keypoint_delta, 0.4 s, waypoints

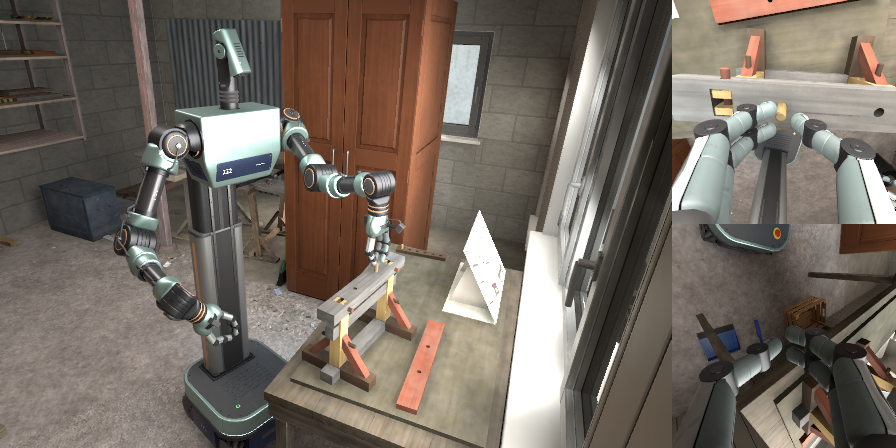R -294 826 1054, 42 79 46, 43 -61 66, 3, tips 0 -11 146, 12 10 147, -12 9 147. L 138 611 1148, 3 100 0, -56 2 -83, 13, tips 0 16 146, 12 -15 147, -12 -15 147. Base. Camera 915, 1 40 92, 100 -3 0

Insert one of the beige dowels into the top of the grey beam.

R500500500500500500500500500t500500500m500500500 L538504555447468425431486399t500493499i500506499m500507499 B500500500
